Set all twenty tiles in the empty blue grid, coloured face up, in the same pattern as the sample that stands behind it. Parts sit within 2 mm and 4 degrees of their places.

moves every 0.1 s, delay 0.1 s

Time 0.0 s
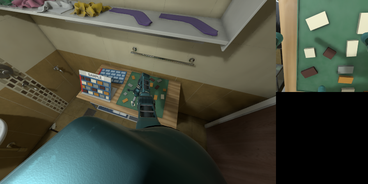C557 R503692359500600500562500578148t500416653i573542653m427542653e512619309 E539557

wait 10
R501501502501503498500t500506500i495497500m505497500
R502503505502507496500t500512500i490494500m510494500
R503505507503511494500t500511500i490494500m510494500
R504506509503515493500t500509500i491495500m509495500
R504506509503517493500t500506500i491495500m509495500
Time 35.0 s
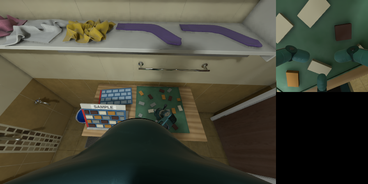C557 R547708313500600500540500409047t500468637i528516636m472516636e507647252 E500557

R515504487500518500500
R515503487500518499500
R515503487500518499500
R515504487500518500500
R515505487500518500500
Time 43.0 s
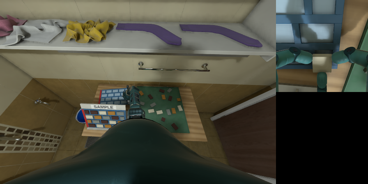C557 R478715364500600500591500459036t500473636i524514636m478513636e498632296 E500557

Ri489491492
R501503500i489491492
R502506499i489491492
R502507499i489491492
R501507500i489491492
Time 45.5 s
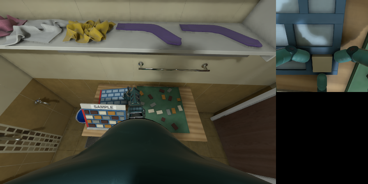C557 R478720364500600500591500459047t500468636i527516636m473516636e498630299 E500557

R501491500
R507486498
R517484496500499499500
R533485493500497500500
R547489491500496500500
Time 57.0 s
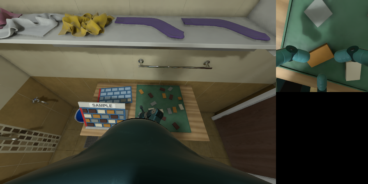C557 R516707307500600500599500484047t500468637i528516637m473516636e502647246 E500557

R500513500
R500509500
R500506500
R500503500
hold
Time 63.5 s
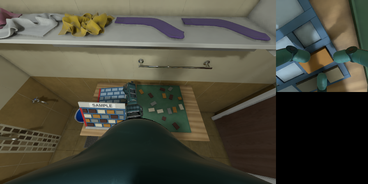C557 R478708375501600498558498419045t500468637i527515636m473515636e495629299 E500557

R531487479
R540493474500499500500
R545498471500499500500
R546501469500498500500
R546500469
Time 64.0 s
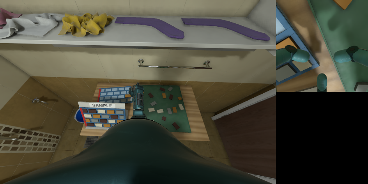C557 R495703364501600499560499420047t500468637i527516636m473516636e503639284 E500557

R546501469500499500500
R546502470500499500500
R546504470500499500500
R545504470499498500500
R541504473
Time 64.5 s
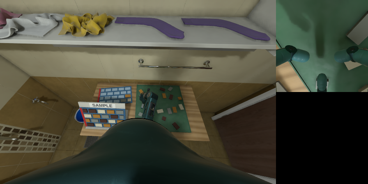C557 R519704348500600500562500421047t500468637i527516636m473516636e510644271 E500557

R534504478500499500500
R524504485
R515503490
hold
hold
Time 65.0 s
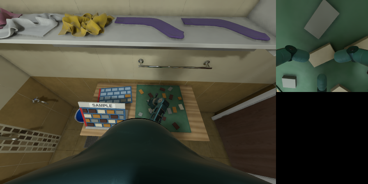C557 R535706337499600501563501422047t500468637i527516636m473516636e513645267 E500557

R500500500
hold
R500501500
R501507500
R502513501499500499500
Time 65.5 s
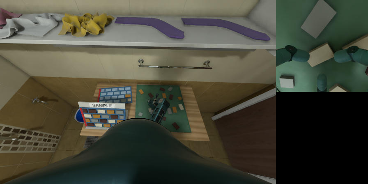C557 R536706337500600500563500422047t500468637i527516636m473516636e513645266 E500557

R502514501
R501512501
R501509500
R500506500
R500503500
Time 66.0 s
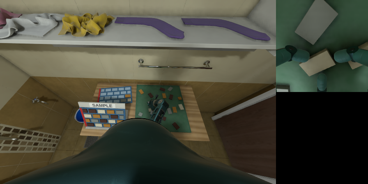C557 R537712337501600499563499422047t500468637i527516636m473516636e514644268 E500557

hold
hold
Rt500502500i498499500m502499500
Rt500505500i496498500m504498500
Ri496498500m504498500
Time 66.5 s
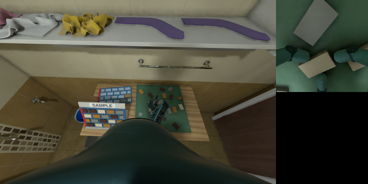C557 R537713337501600499563499422046t500468636i527516636m473516636e514644268 E500557

Rt500504500i496498500m504498500
Rt500505500i496498500m504498500
Rt500503498i496498498m504498498
Rt500506496i493496495m508495494
Rt500508495i491495494m512493492
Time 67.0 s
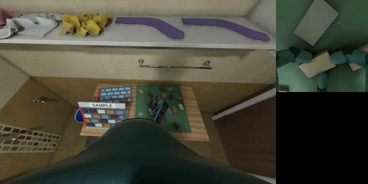C557 R537713337501600500563499422037t500473637i522513636m476514637e514644268 E500557

Rt500506497i495497498m508495495
Ri496498498
hold
hold
R500496500
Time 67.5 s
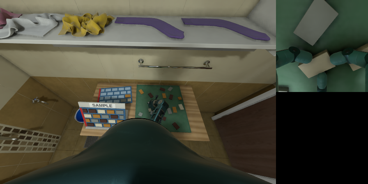C557 R537713337501600500563499422036t500473637i521512635m476514637e514644268 E500557

R499491500
R495486502
R489483505
R479483511500501500500
R470485515
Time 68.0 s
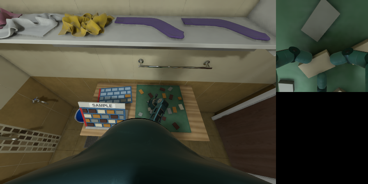C557 R534708338501600500563499422036t500473637i521512635m476514636e513644267 E500557

R461490519500501500500
R457495521500501499500
R454498522t500506496i497498499m508494495
R454499522
R455499523t500507496i496498499m509494495
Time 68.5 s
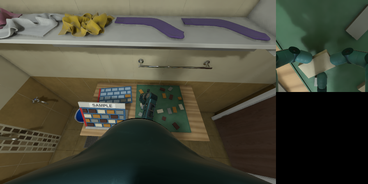C557 R514703348502600499562498421036t500473637i521512635m476514636e508644270 E500557

R455499522500499500500t500508496i495497498m510493494
R455499523t500508495i494497497m511492493
R455500523500499500500t500509494i493496496m512492492
R455501523500499500500m511492492
R455502523t500509495m511492493
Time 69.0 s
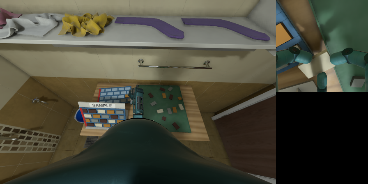C557 R490703360503600498562497422036t500473636i521512636m476514636e501641281 E500557

R454503522501501500500m512491492
R455504521501502500500i494497497m511491492
R460505517500503500500m511491492
R466505514500503500500m511491492
R475504510501503500500m511491492
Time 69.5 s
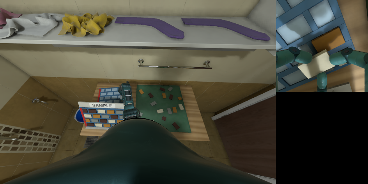C557 R466705371504600498561496421035t500473636i520512635m476514636e490632296 E500557

R485503506m511491492
R493501502t500508495i496498498m509492493
Rt500506496i498499499m508493494
Rm508493495
R501500500m508493495
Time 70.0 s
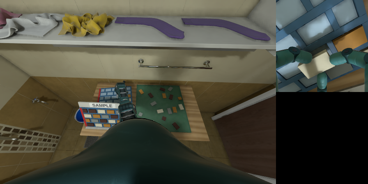C557 R459707374504600498558496419036t500473636i520512635m476514636e485627301 E500557

R501501500m508493494
R501504500m508493494
R502507500500501500500t500507496i499499500m508492494
R502508501m508492494
R501507501m508492495
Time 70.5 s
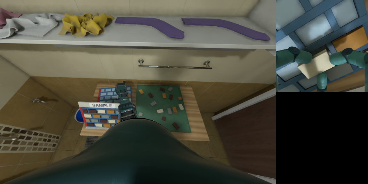C557 R459708374504600498558496419036t500472636i520512636m476514636e485626301 E500557

R500506500m508492494
R499505500m508492494
R499504500m508492494
Ri498499499m509492494
Rt500508496m509491494
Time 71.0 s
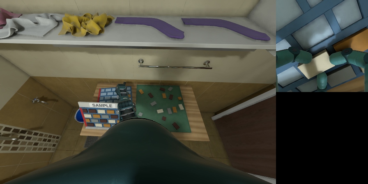C557 R459712374504600499558497418036t500472636i520512636m476514636e485624304 E500557

Rm509491494
Rt500508495m509491493
Rm509491493
R500501500t500506496m507493495
Rt500502499i499500500m503497499
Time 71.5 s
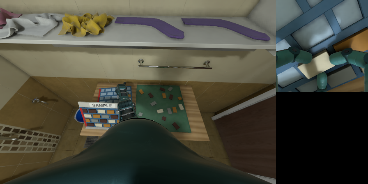C557 R459712374504600499558497419036t500472636i520512636m476514636e485624304 E500557

Rt500499500i501500500m499500500
Rt500498500i501501500m499501500
Rt500498500i502501500m498501500
Ri503502500m498501500
Ri504502500m499500500
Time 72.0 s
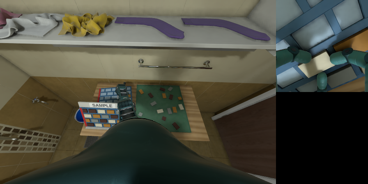C557 R459712374504600499558497419038t500471636i521512636m475514636e484623304 E500557

hold
R500499500
R500495500i502501501
R501491500t500498500i503502501m498501500
R506487497499499500500
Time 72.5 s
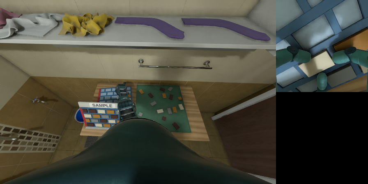C557 R459712374504600499558497419042t500470636i525514636m474515636e485624303 E500557

R512483495500498500500
R523485489500497500500
R533488484500496500500
R542493479499495500500
R546497475499495500500
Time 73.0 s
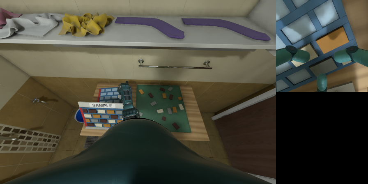C557 R466704371504600499561497421047t500468636i527516637m473516636e492633293 E500557

R547500472
R546501469500498500500
R543500466500500501500
R540500463
R538500461499503500500
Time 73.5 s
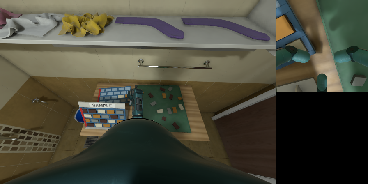C557 R492703355502600500565498424047t500468636i527516637m472516636e502643275 E500557

R537500460499505500500
R536500459499506500500
R535501458500506500500
R534501457500506500500
R534502457500505500500
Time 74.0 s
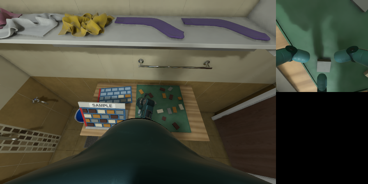C557 R512703333501600500559499419047t500468636i527516637m472516636e504647255 E500557

R535503458499505499500
R534504459499505499500
R531504464499505500500
R527504470499504500500
R519504479499503500500
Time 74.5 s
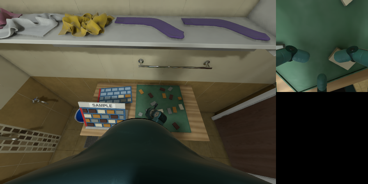C557 R530704312500600500551500414047t500468636i527516637m472516636e499647243 E500557

R512503487
R506501494
hold
hold
hold
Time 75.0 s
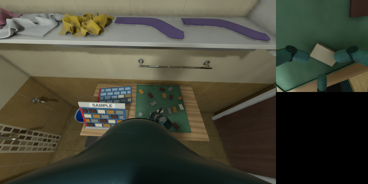C557 R536705305500600500549500413047t500468636i527516637m472516636e498647243 E500557

R500509501500501500500
R499517501
R499518500
R500513500
R500509500
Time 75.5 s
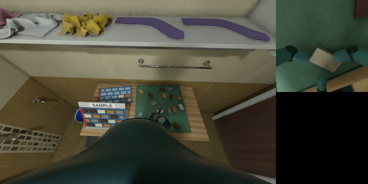C557 R536710305500600499548499412047t500468636i527516637m472516636e498647243 E500557

R500506500
R500503500
hold
hold
Rt500502500i497498500m502499500
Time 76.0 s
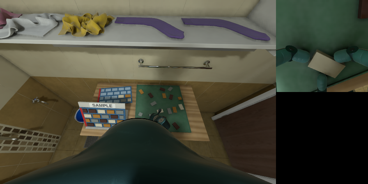C557 R536713305500600500548500412047t500468636i527516637m472516636e498647243 E500557

Rt500504500i495497500m504498500
Rm504498500
Rt500505500i495497500m504498500
Rt500504501i499500500m504498500
Rt500504501m500500499
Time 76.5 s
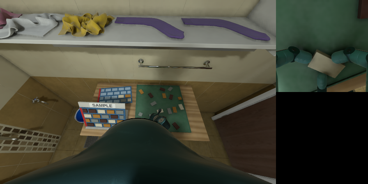C557 R536713305500600500548500412038t500473636i523513637m476514637e498647243 E500557

R500501500t500501499i495497497m505497498
Rt500503497i490494494m509495495
Rt500506495i487492492m513493493
hold
Rt500505497
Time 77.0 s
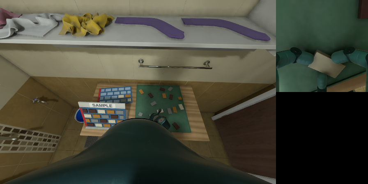C557 R536713305500600500548500412036t500475635i523513637m476514637e498647243 E500557

hold
hold
R500496500m513493493
R499491500
R496486504501499500500
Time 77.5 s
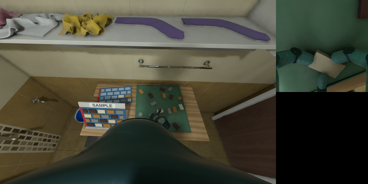C557 R536713305500600499548499412036t500475635i523513637m476514637e498647243 E500557

R491483509501497500500
R482483518500495500500
R473485526500492500500
R466488533500489500500
R461491536500488501500
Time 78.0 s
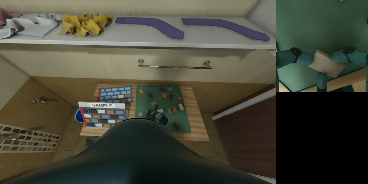C557 R528705312501600500554500416036t500476635i523513637m476514637e499647244 E500557

R459495538500488501500
R460498538501488501500i486493492m513494493
R464500534501489501500i486493492m513494493
R470500528501491501500i486493492m513494492
R479500520500494501500t500504498i486493492m514494492
